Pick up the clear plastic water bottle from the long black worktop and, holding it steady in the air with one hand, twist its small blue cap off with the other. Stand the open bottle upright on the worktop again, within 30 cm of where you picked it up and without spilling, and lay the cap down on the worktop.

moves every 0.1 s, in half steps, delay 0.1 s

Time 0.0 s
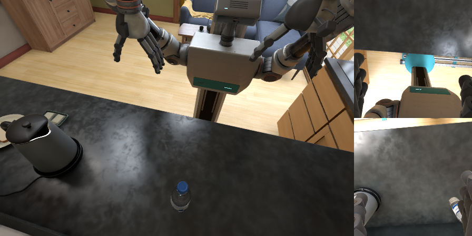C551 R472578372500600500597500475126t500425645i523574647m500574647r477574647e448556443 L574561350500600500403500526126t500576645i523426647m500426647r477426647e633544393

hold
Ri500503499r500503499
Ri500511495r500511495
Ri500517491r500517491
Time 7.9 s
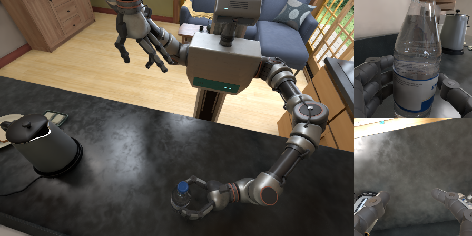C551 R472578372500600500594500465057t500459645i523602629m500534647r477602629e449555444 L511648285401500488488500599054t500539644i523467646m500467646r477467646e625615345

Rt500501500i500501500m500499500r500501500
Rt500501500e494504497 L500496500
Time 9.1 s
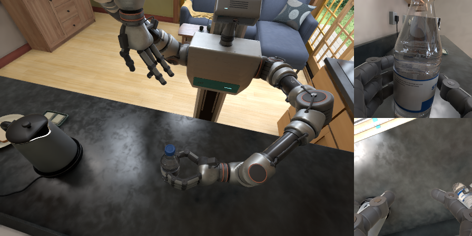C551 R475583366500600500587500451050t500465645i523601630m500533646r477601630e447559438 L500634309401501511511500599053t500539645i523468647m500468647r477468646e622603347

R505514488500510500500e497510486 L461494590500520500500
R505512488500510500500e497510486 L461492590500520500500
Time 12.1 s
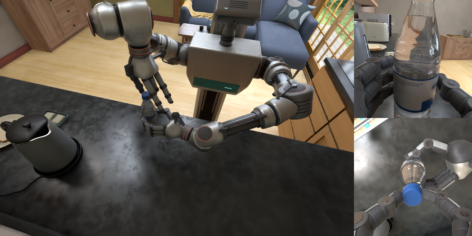C551 R478601359500600500578500437023t500478644i523591639m500519646r477591639e442570429 L479631358411500546546500589053t500539645i523468647m500468647r477468646e605599351

R501498502
Ri500496502m500464481r500496502
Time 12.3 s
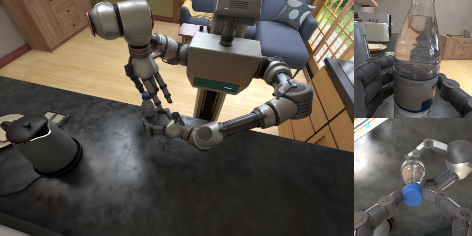C551 R478601359500600500578500437023t500478644i523587641m500519646r477587641e442570429 L479631358411500547547500589053t500539645i523468647m500468647r477468646e605599351

Ri500496502r500496502
hold
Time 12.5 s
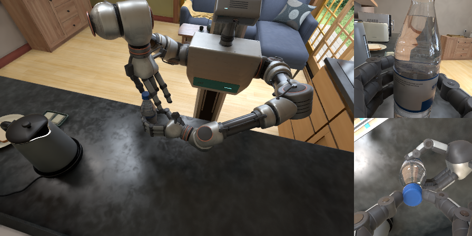C551 R478600360500600500578500437023t500478644i523585642m500519646r477585642e442570429 L479631358411500547547500589053t500539645i523468647m500468647r477468646e605599351

Ri500496502r500496502
hold
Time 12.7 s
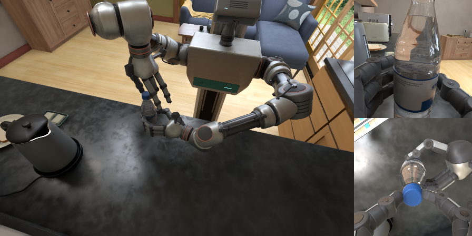C551 R478600360500600500578500437023t500478644i523583643m500519646r477583643e442570429 L479631358411500547547500588053t500539645i523468647m500468647r477468646e605599351

R500498500500486500500i500496502r500496502
R501498502500464500500
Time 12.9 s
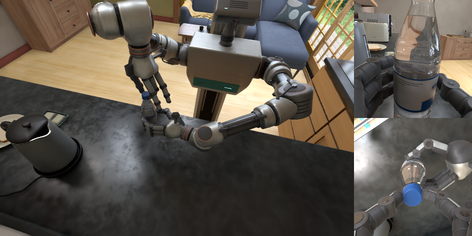C551 R478600360500600500579500438023t500478644i523581644m500519646r477581644e442570429 L479631358412500547547500588053t500539645i523468647m500468647r477468646e605599351

R501498502500440500500e496510493
R500498500500414500500t500518493i500497501m500471486r500497501e500504496
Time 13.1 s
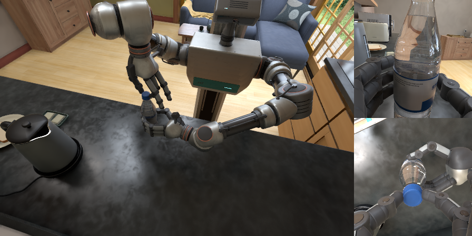C551 R478600360500600500588500453023t500478644i523580645m500519646r477580645e441570429 L479631358411500546546499589053t500539645i523468646m500468646r477468646e605599351

R500498500500398500500t500512496i500497501m500480492r500497501
R501498502500392500500t500510497m500481493
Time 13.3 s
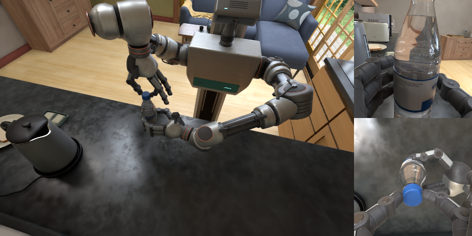C551 R478600360500600500599500486023t500478644i523578645m500519646r477578645e441571429 L479631358411500546546499589053t500539645i523468647m500468647r477468646e605599351

R501498502500392500500t500514496m500477491e503498501
R500498500498392501500t500517494m500474488
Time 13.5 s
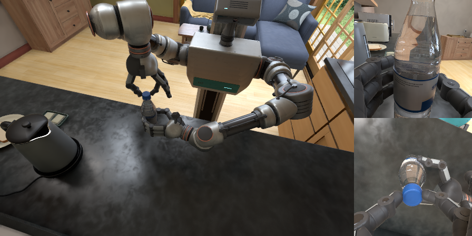C551 R478600360501600500596499527024t500477644i523577646m500519646r477577646e441571428 L479631358411500546546500589053t500539645i523468646m500468647r477468646e605599351

R503498501498392501500t500520492i500501500m500471486r500501500e503496501
R501498502500392500500t500522491m500468484
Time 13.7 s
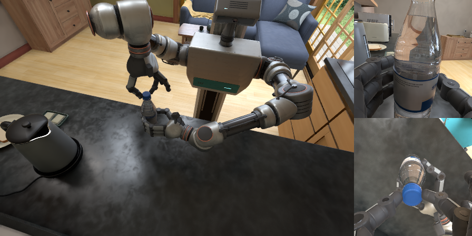C551 R478600360500600500577500564024t500477644i523577646m500519646r477577646e441571429 L479631358411500547547500589053t500539645i523468646m500468646r477468646e605599351

R500498500500392500500t500525489m500465481e502496499
R500498500500392500500
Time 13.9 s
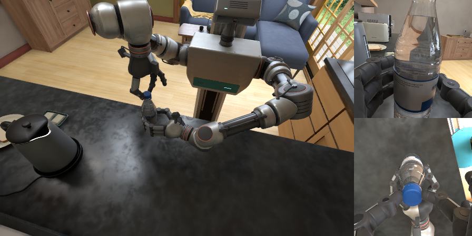C551 R478600360500600500545500589023t500477644i523578645m500518646r477578645e441571429 L479631358411500547547500589053t500539645i523468646m500468646r477468646e605599351

R501498502500392500500
R501498502500392500500e501498502
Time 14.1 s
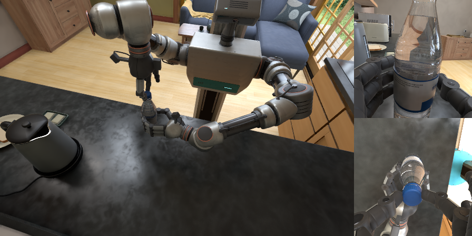C551 R478600360500600500506500600023t500477644i523578645m500518646r477578645e441571429 L479631358412500547547500588053t500539645i523468646m500468646r477468646e605599351

R500498500498392501500
R501498502498392501500e502496504
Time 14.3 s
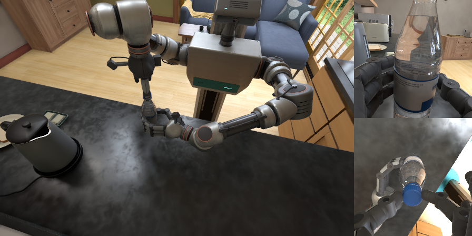C551 R478600360500600500465500594023t500478644i523578645m500518646r477578645e441571428 L479631358412499547547500588053t500539645i523469646m500468647r477468646e605599351

R501498502500392500500
R503498501500392500500e503498501
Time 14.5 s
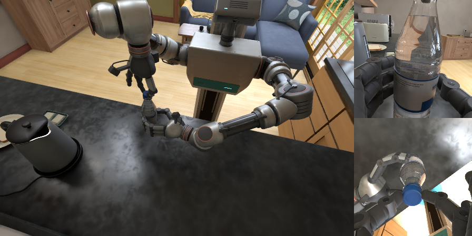C551 R478600360500600500431500572023t500478644i523578645m500518646r477578645e441571429 L479631358412500547547500588053t500539645i523469646m500468646r477468646e605599351

R500498500500392500500
R501498502500392500500e500500500
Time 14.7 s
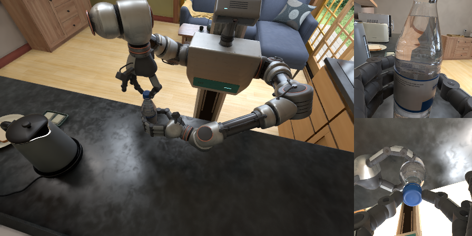C551 R478600360500600500408500538023t500478644i523578645m500519646r477578645e441571429 L479631358412500547547500588053t500539645i523469646m500468646r477468646e605599351

R501498502500392500500
R501496502500392500500
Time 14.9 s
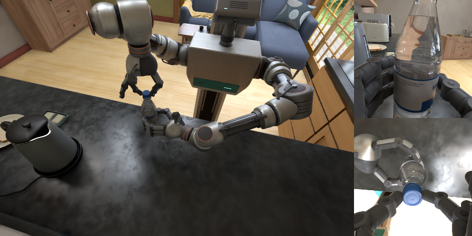C551 R478600360500600500400500498023t500478644i523578645m500519646r477578645e441571428 L479631358412500547547500588053t500539645i523469646m500468646r477468646e605599351

R501496502500392500500e502494504
R501496502500394500500
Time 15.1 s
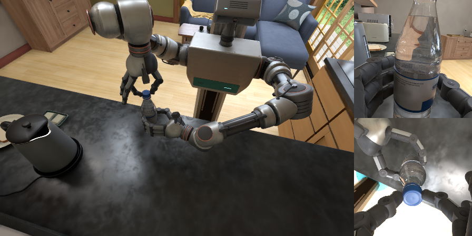C551 R478600360500600500409500458023t500478644i523578645m500519646r477578645e441571428 L479631358412500547547500588053t500539645i523469646m500468646r477468646e605599351

R503494501500402500500e503496501
R501496502502420499500e504494503
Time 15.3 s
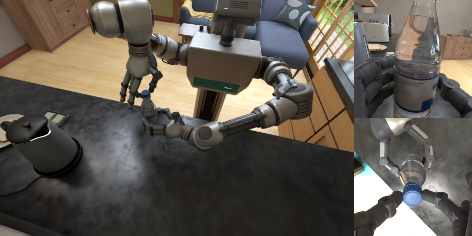C551 R478599360499600500432499426023t500478644i523578645m500519646r477578645e441571428 L479631358412500547547500588053t500539645i523469646m500468647r477468646e605599351

R500496500502446499500
R500498500500476500500 L501498502500500500500
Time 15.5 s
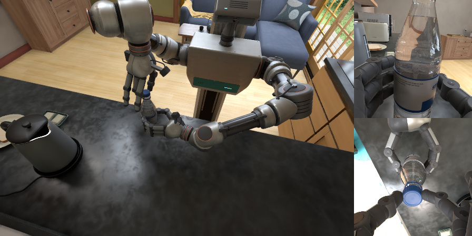C551 R478599360500600500455500411023t500478644i523578645m500519646r477578645e442570429 L479631358411500547547500589053t500539645i523469646m500468647r477468646e605599351

hold
Rt500518493i500499500m500472487r500499500
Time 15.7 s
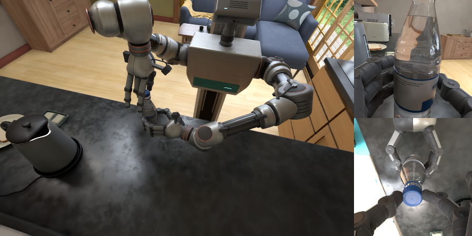C551 R478599359500600500460500408023t500478644i523578645m500519646r477578645e442570428 L479632358411500546546500589053t500539645i523468646m500468647r477468646e605599351

Rt500512496i500498500m500480492r500498500
R500492500t500508497m500486495
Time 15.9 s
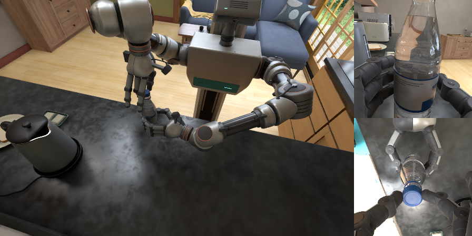C551 R478599360500600500460500408023t500478644i523577646m500519646r477577646e442570429 L479631358411500546546500589053t500539645i523469646m500468647r477468646e605599351

R500480500t500508498m500487496
R493472499t500508498i500501500m500488496r500501500 L501498497
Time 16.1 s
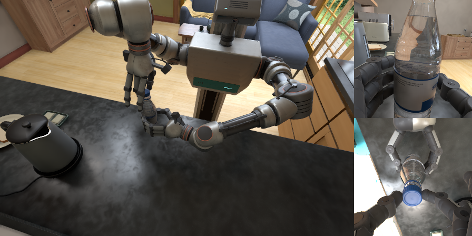C551 R478598359500600500460500408024t500477644i523576646m500519646r477576646e442570429 L479631358411500546546500589053t500539645i523468646m500468647r477468646e605599351

R480470497t500508498 L503500494
R461490493t500508498m500489496 L505504488
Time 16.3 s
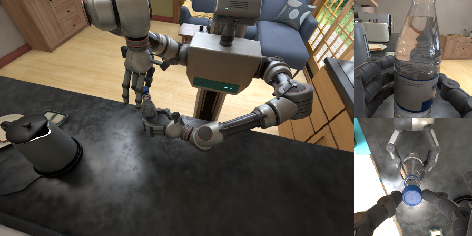C551 R476594359500600500460500408025t500477644i523576646m500519646r477576646e443569429 L479631358411500547547500589053t500539645i523468646m500468647r477468646e605599351

R439528491 L508506480
R432560490t500507498 L509508473
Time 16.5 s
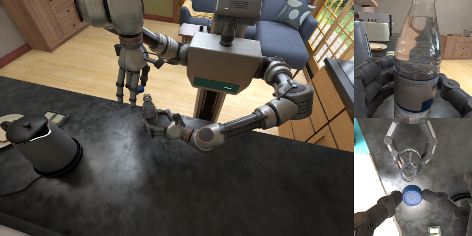C551 R471594358500600500460500408025t500476645i523577646m500519646r477577646e443569429 L480632356411500546546500589053t500539645i523468646m500468647r477468646e605600351

R441580490i500501500 L510512468
R455588492r500501500e460546510 L514512466
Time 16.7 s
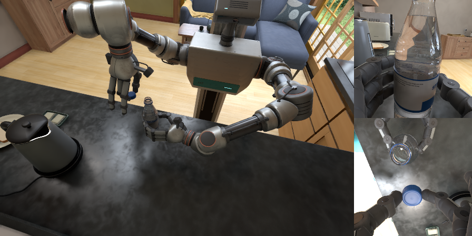C551 R464602357500600500460500408025t500476645i523577646m500519646r477577646e439572430 L481633353411500546546500589053t500539645i523468646m500468647r477468646e605601351

R466590495m500490497e462548509 L516510465
R469592496e465542511 L515510463
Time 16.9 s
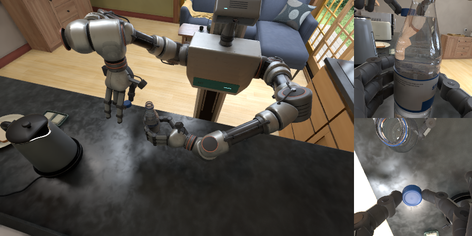C551 R459612356500600500460500408025t500476645i523578645m500519646r477578646e434577431 L482635349411500547547500589053t500539645i523468646m500468647r477468646e606602350

R469594496t500508498i500501499m500488496e474528516 L513512464
R471594497r500501499e480524513 L512514467
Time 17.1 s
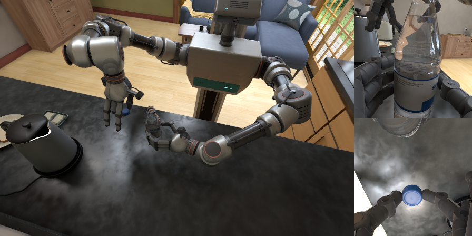C551 R456623356500600500460500408025t500476645i523578645m500519646r477578645e431582432 L484636344411500547547500589053t500539645i523468646m500468647r477468646e606604350

R473594496t500510497i500500499m500486495e478534509 L514512466
R478596496t500511496i500499500m500483493 L514512466
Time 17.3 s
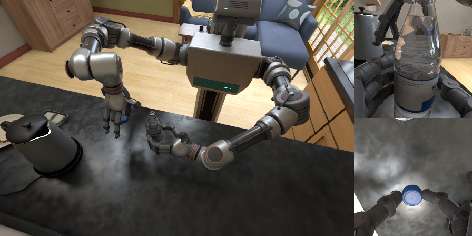C551 R453633355500600500460500408025t500477645i523578645m500519646r477578645e428584434 L485638341412500547547500588053t500539645i523468646m500468647r477468646e605605350

R483598498t500509497m500486495r500499500 L514516466
R488592499t500507498m500489496 L513520469
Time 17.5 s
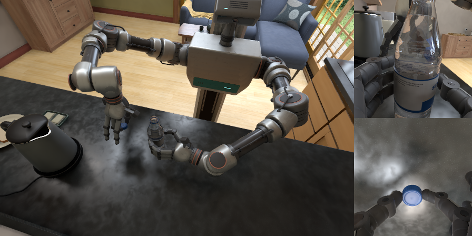C551 R450644355500600500460500408025t500477644i523578645m500519646r477579645e426588434 L487640337412500547547500588053t500539645i523468646m500468647r477468646e605607349

R496580500t500509497m500486495e493516499 L512522471
R498566501t500511497m500483494e496510497 L509524478
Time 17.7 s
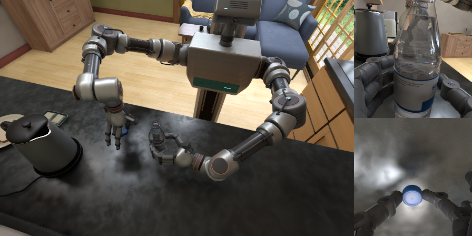C551 R449654355500600500460500408025t500477644i523578645m500519646r477577645e424592434 L488642333412500547547500588053t500539645i523468646m500468647r477468646e605610349

R501550502t500513496m500481493e498508496 L506522486
R501536502t500511497m500483494e501500497 L503518494
